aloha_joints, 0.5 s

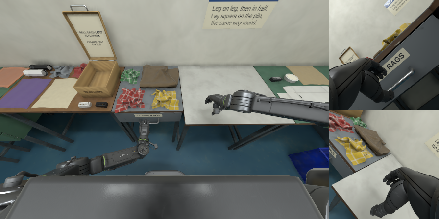R joints 96 71 -121 126 37 -46 68, 462 -247 921, 3 1 -100, 98 21 3, 64, tips 12 1 105, 17 77 105, 3 77 105, -11 78 102, -23 76 91. L joints 16 29 -78 82 -67 -63 119, 459 114 705, 67 0 -74, -74 0 -67, 39, tips 12 -14 104, 18 -65 105, 3 -65 105, -10 -66 102, -23 -67 92. Torso joints 750. Base. Head 0 56. Camera 124 -1 1408, 56 0 -83, 0 -100 0
[0.287, 0.512, -1.359, 1.439, -1.175, -1.102, 2.071, 0.48, 0.012, -0.014, 0.104, 0.018, -0.065, 0.105, 0.003, -0.065, 0.105, -0.010, -0.066, 0.102, -0.023, -0.067, 0.092, 1.671, 1.238, -2.108, 2.208, 0.649, -0.807, 1.180, 0.79, 0.012, 0.001, 0.105, 0.017, 0.077, 0.105, 0.003, 0.077, 0.105, -0.011, 0.078, 0.102, -0.023, 0.076, 0.091, 0.750, 0.000, 0.000, 0.000, -0.003, 0.978]

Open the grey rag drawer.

[0.298, 0.489, -1.359, 1.385, -1.183, -1.086, 2.098, 0.48, 0.012, -0.014, 0.104, 0.017, -0.065, 0.105, 0.003, -0.065, 0.105, -0.010, -0.065, 0.102, -0.023, -0.067, 0.092, 1.670, 1.238, -2.108, 2.207, 0.649, -0.806, 1.180, 0.79, 0.013, 0.001, 0.104, 0.017, 0.078, 0.105, 0.003, 0.078, 0.105, -0.011, 0.077, 0.102, -0.023, 0.079, 0.090, 0.750, 0.000, 0.000, 0.000, -0.005, 0.978]
